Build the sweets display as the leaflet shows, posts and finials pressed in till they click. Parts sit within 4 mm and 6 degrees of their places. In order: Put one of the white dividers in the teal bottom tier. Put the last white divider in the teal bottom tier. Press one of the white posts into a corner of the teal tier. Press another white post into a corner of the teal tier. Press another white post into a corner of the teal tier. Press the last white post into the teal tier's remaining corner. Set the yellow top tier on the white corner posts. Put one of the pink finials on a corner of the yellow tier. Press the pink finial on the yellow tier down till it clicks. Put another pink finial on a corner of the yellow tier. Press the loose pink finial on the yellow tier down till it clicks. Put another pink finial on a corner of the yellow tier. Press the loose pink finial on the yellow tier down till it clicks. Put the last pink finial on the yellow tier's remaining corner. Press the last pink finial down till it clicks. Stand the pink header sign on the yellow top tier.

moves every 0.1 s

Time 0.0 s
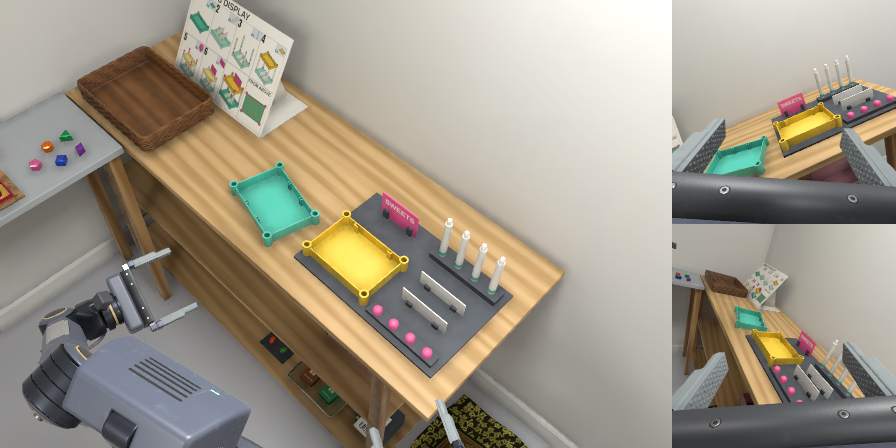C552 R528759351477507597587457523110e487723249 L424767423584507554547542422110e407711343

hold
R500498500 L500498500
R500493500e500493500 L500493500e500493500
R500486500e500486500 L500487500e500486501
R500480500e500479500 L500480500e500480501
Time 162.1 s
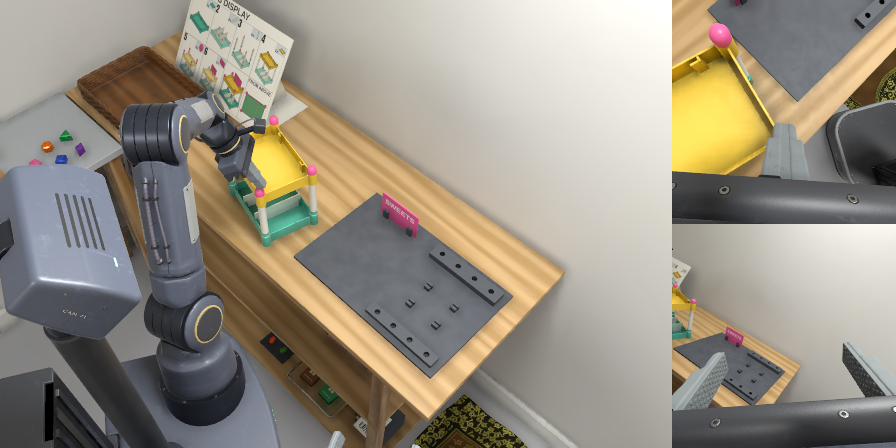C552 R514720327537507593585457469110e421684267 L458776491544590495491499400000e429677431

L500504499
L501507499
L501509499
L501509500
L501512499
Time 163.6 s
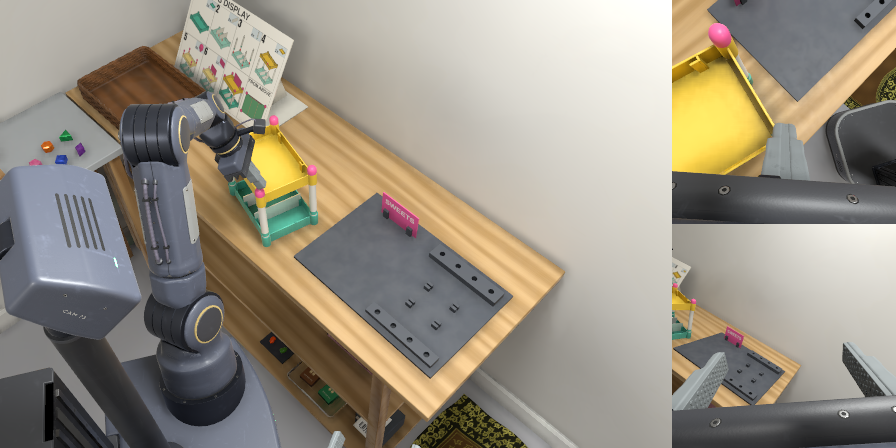C552 R514720327537507593585457469110e421684267 L458776491544590495491499400000e429677431

hold
L500500500500500500532
hold
hold
hold
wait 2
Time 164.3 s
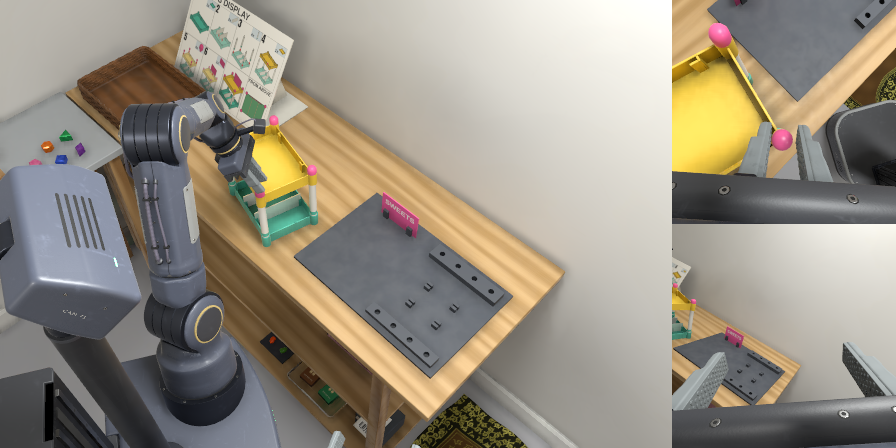C552 R514720327537507593585457469110e421684267 L458776491544590495491499400031e429677431

hold
hold
L500500499
L499505499
L499511499
L498514500
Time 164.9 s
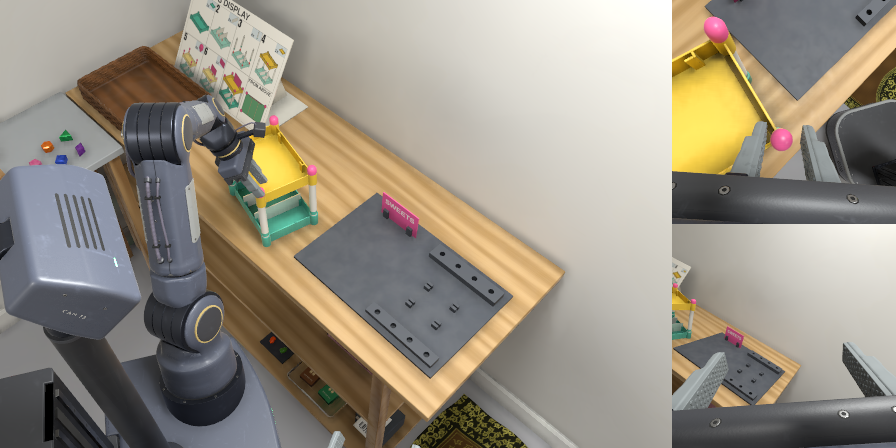C552 R514720327537507593585457469110e421684267 L458779491544590495491499400032e430678432

L498512500
L498507500
hold
hold
L500499499501500500468
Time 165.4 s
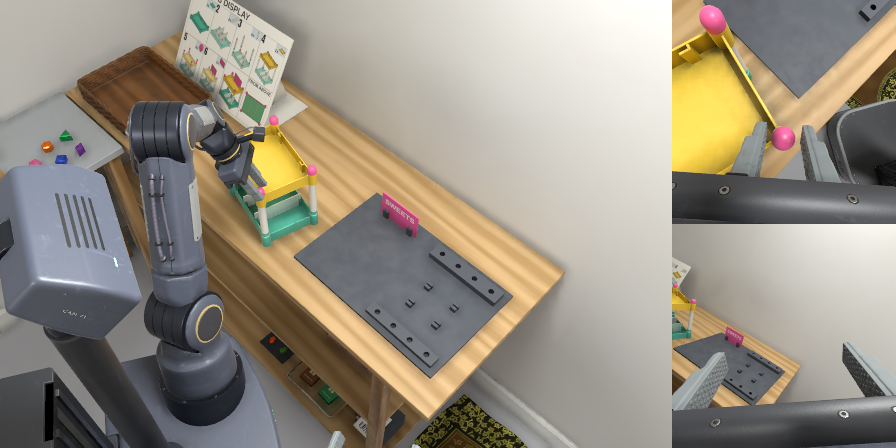C552 R514720327537507593585457469110e421684267 L457782491544590495491499400032e431679434

hold
hold
hold
hold
hold
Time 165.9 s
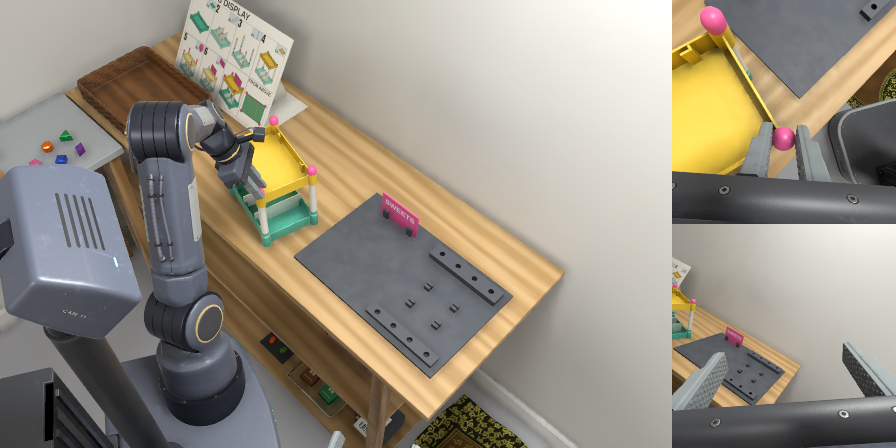C552 R514720327537507593585457469110e421684267 L457782491544590496491500400022e431678434

hold
L500496499
L500493499
hold
L500497500500500500500
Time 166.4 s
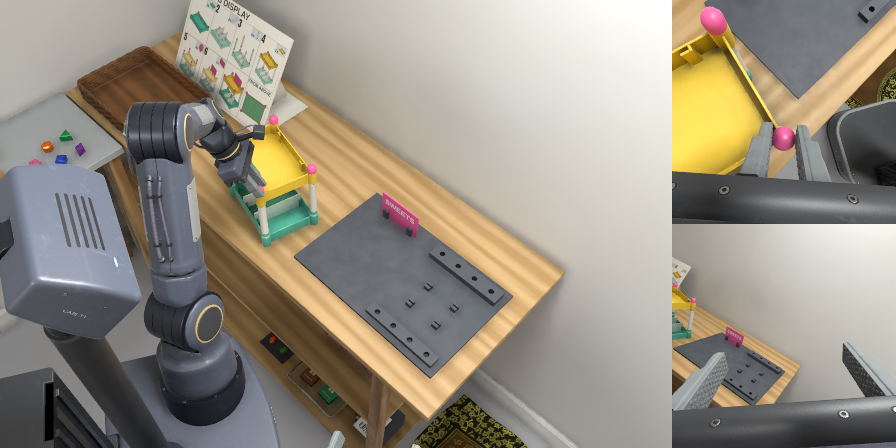C552 R514720327537507593585457469110e421684267 L457780491543590495491499400022e431678433

L500498500
L500498500501500500500
hold
hold
hold
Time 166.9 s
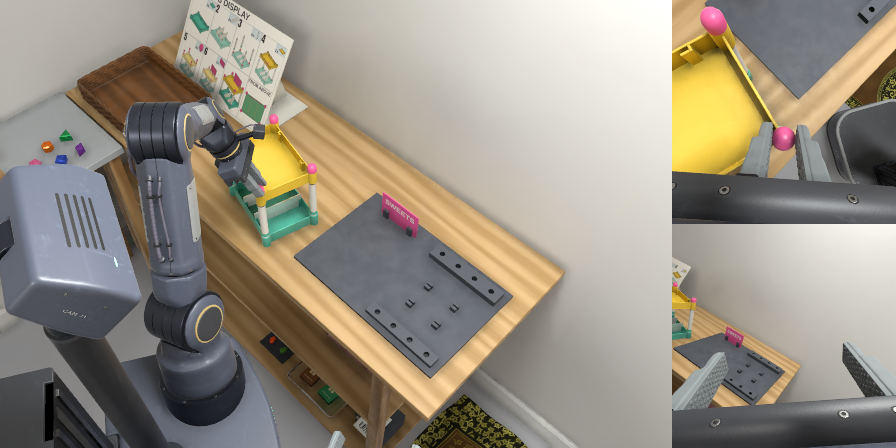C552 R514720327537507593585457469110e421684267 L457780491543590495491499400022e431678433

L499503499
L499507499500500500516
L500506499
hold
hold
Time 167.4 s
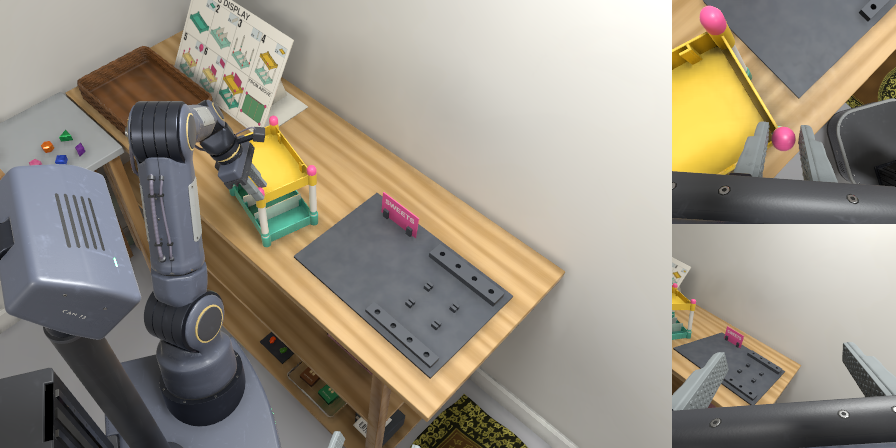C552 R514720327537507593585457469110e421684267 L457782491543590495491499400036e431679434

hold
hold
L499498500
L494488500
L490478501500500500489
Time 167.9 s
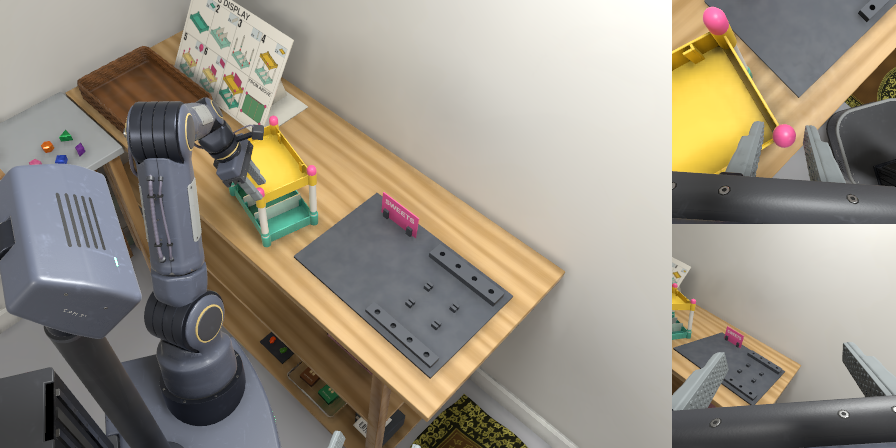C552 R514721327537507593585457469110e421684267 L456779491543590495491499400038e431678433

L493474501501501500500
L501477501500503501500
L516486501500507502500
L532493502501510503500
L545500502501512503500
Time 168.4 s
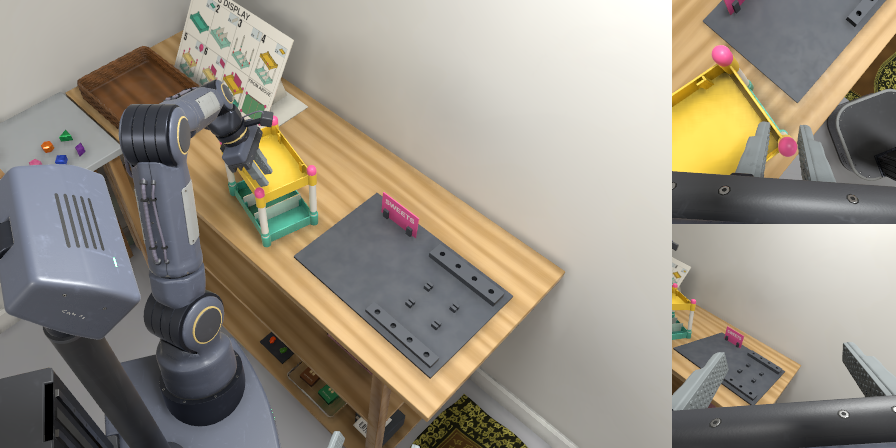C552 R514720327537507593585457469110e421684267 L461771492541591493483500402027e430677430

L551505502501512503500
L554509502501511503500
L555510503501511503500
L553511504501511503500
L553514504502511503500
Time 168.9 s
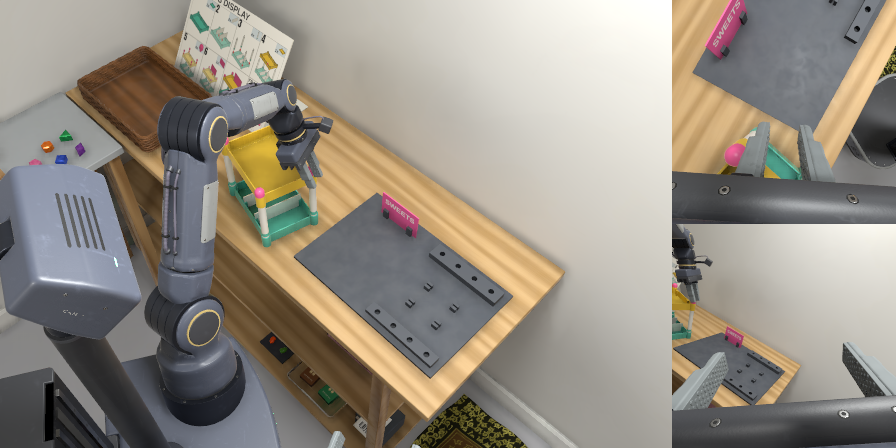C552 R514721327537507593585457469110e421684267 L488776494533593486463499407027e442682440

L552515504502510502500e530519519
L552516505502510502500
L551517506502510502500
L550517505502510502500
L551517504502510502500
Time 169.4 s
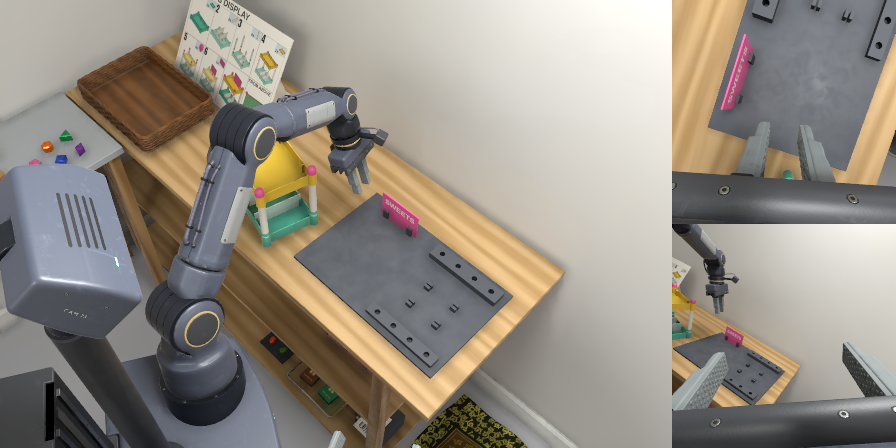C552 R514721327537507593585457469110e421684267 L517785497525595483445499417027e460695449

L550518503502510502500
L550520503502511502500
L547521502503511502500
L540522501502509501500
L530520500502507501500
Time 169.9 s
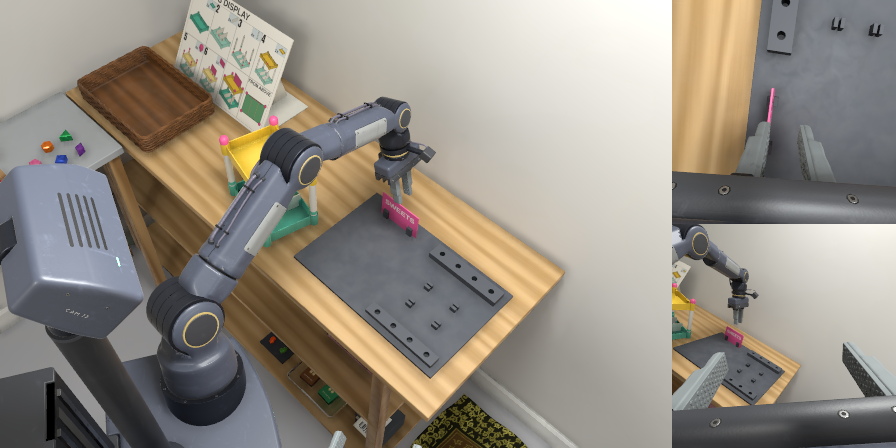C552 R514721327537507593585457469110e421684267 L541797499518597482431499428027e479714453

L520520500502505500500
L513517499501503500500
L506513499
L503508499
L500503499
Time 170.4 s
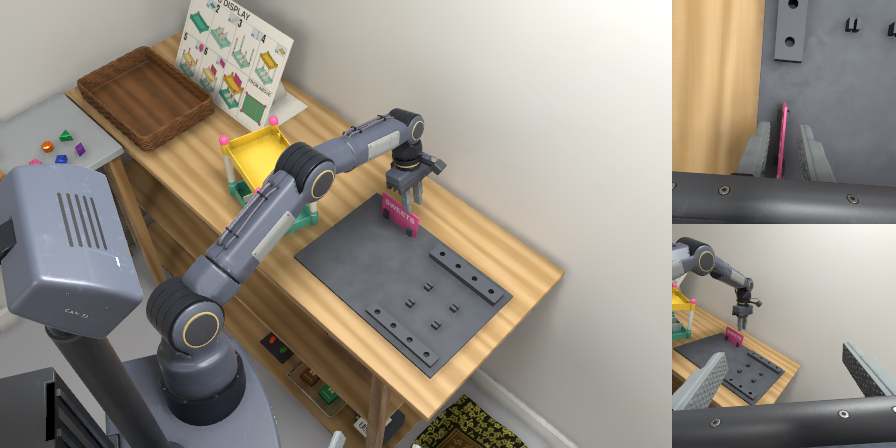C552 R514721327537507593585457469110e421684267 L546804498517597482428500430027e485725454

hold
hold
hold
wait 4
L498510499
L498521499
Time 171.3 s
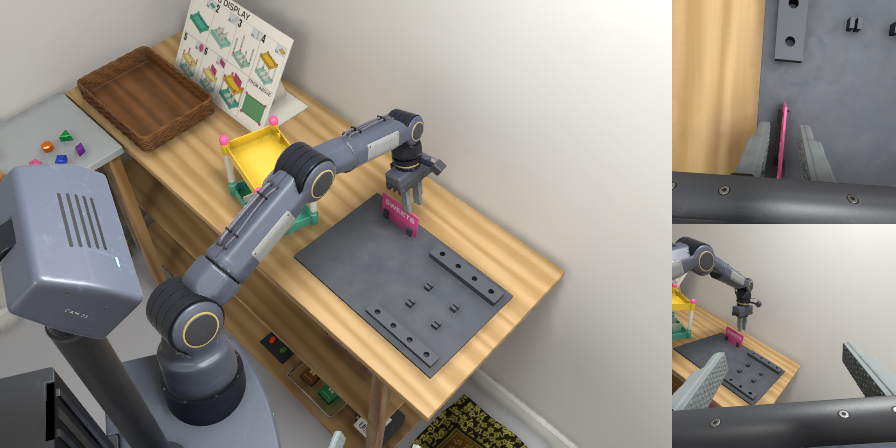C552 R514721327537507593585457469110e421684267 L546805498517597483428500430027e485725454

L499527499
L500523500
L499513499
L499504499
hold
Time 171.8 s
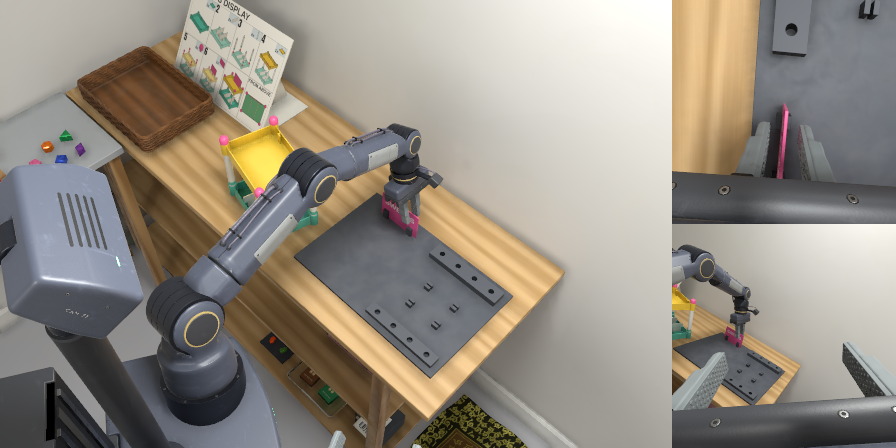C552 R514721327537507593585457469110e421684267 L546815498517597482428500430027e486730455

L499499499500500500474
hold
hold
hold
hold
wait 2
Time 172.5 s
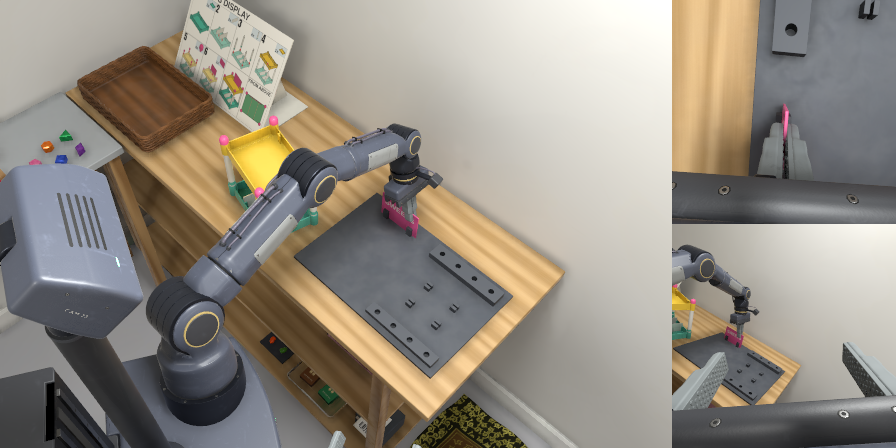C552 R514721327537507593585457469110e421684267 L546815498517597482428500430002e486730455

hold
L499497499
L499487500
L499475500
L498467500
L495464501501501500500
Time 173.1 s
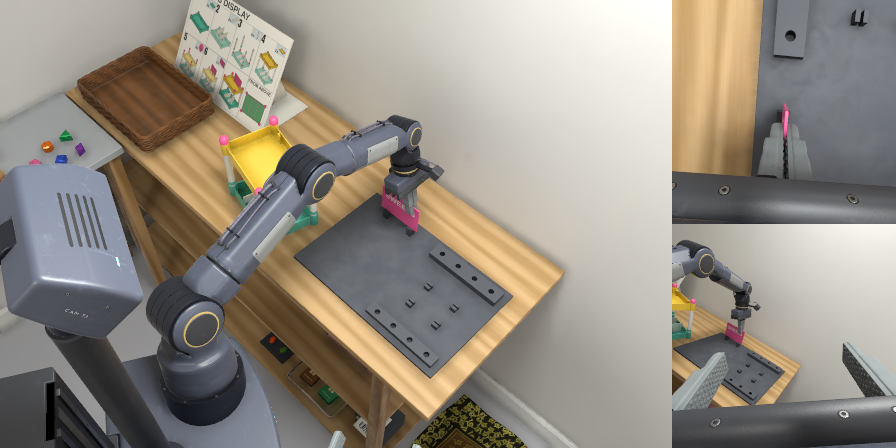C552 R514721327537507593585457469110e421684267 L546807499517597482428500430002e485726455

L484460506501502500500
L471459512500504500500
L461462516499504500500
L457465517499504500500
L455468518500504500500
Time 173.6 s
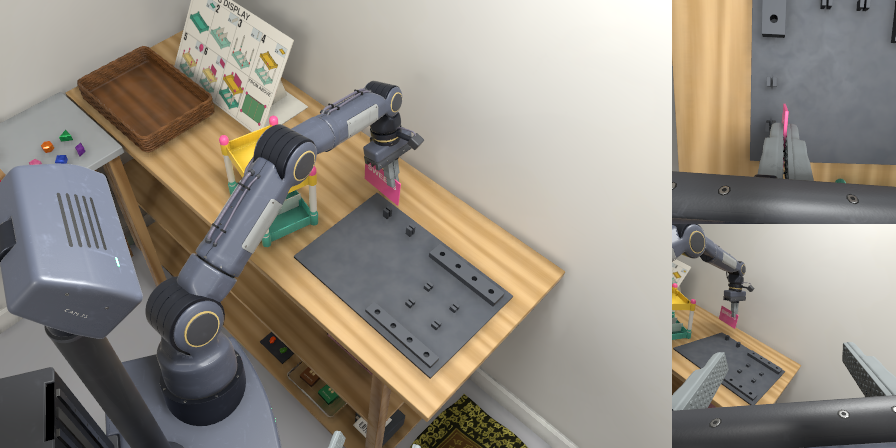C552 R514721327537507593585457469110e421684267 L531788505516597482424500435002e475713455

L454469518500505500500
L453470518500505500500
L452470518500504501500
L452471517500504501500
L452472517500504500500
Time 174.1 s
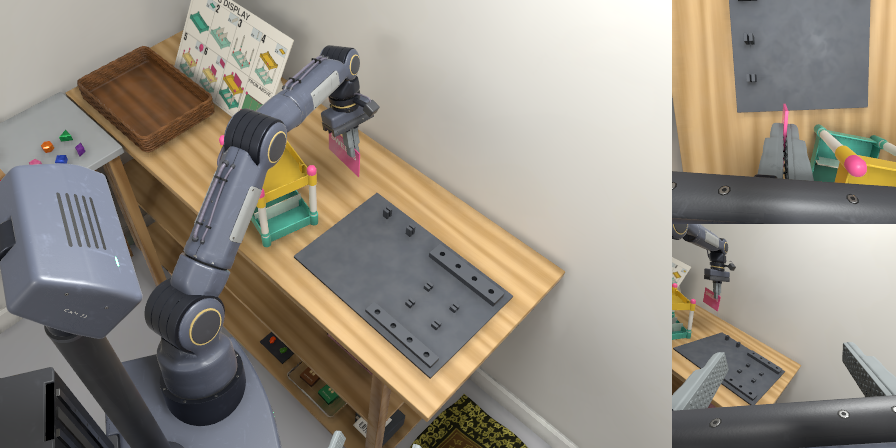C552 R514721327537507593585457469110e421684267 L507773515514597481419500441002e462705457

L451473516500505500500
L452476514500505500500
L456480512500504500500
L463488507500503500500
L471495503500503501500
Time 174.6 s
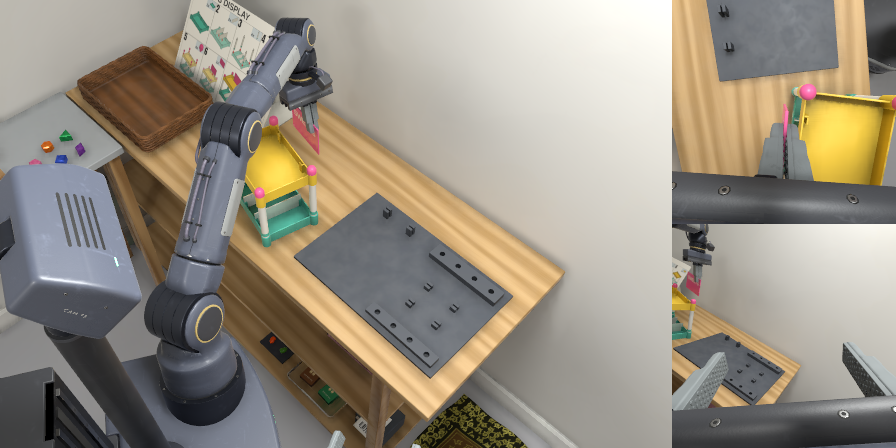C552 R514721327537507593585457469110e421684267 L484762522514597479415501447002e452703459

L478501499500503501500
L485507498
L489510498500501500500
L493510499
L497508499
